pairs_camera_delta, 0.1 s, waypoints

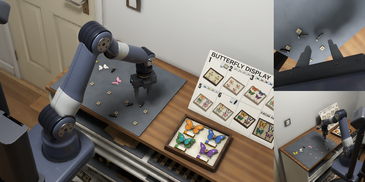R 26 14 1870, -3 71 70, 92 -25 30, 48. Base. Camera 1443, 3 -69 -72

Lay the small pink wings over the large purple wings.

position x=-28 y=-27 z=+25 rotation rx=+1.2 ry=-6.8 rz=-6.6 | base forward=+0 left=+0 turn_left=+0.0
